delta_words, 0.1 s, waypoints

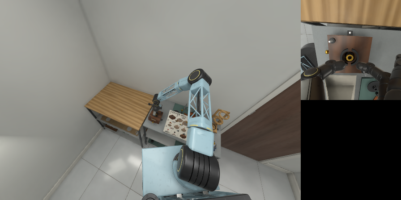R 73 1064 686, 2 100 4, 41 -5 91, 28, tips 0 -27 158, 30 125 157, 0 24 160, -30 125 157. Base. Camera 1186, 0 77 64, 100 0 0

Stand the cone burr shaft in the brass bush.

R left 1 near 1 ccw 1 open 1t500500500i500500501m500500500r500500500 B500500500
